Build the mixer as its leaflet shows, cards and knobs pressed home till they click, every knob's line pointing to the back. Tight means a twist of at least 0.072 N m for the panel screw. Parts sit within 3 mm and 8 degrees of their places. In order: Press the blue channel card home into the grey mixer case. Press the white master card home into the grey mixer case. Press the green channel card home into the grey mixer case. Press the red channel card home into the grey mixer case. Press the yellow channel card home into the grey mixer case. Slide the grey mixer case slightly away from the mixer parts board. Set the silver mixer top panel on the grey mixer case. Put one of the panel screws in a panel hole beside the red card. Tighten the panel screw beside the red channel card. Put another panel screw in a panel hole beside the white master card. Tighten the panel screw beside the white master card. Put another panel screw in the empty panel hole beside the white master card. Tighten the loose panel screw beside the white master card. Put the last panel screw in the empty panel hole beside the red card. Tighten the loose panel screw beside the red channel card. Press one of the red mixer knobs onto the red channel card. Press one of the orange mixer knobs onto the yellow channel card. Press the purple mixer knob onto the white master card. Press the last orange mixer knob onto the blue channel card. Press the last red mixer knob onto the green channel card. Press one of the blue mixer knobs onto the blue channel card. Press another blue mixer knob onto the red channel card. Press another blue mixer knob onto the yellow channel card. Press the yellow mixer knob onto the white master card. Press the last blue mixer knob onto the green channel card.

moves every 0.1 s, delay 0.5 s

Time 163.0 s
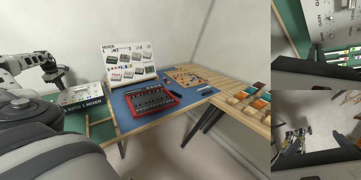C538 R616558207500600500577500436110e596523140 L372596369500600500489500401009e394531301 E540537

L500500500500544500500
L500500500500553500500
L500500500500550500500
L500500500500532500500
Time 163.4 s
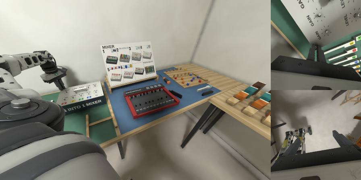C538 R616558207500600500577500436110e596523140 L372596369500600500469500405008e394531301 E540537

L500500500500512500500
hold
hold
L500500500500500500512
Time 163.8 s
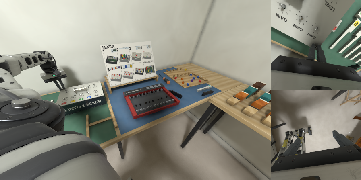C538 R616558207500600500577500436110e596523140 L372596369500600500416500446008e394531301 E540537

hold
hold
hold
L500493500
L501481500e498500497
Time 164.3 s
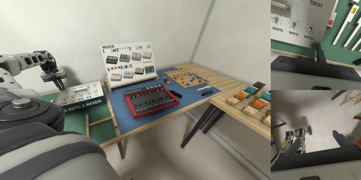C538 R616558207500600500577500436110e596523140 L372596369500600500411500455008e394531301 E540537

L513476497500494500500e494497490
L533479492500484500500
L550486488500476500500
L559493485500472500500
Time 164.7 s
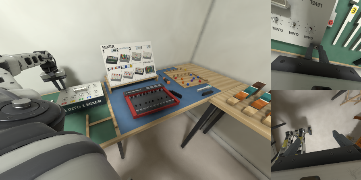C538 R616558207500600500577500436110e596523140 L372595369500600500411500455020e394531301 E540537

L563498484500470499500
L564501483500469499500e497497493
L565501484500469499500e500502501
L566501484499469499500
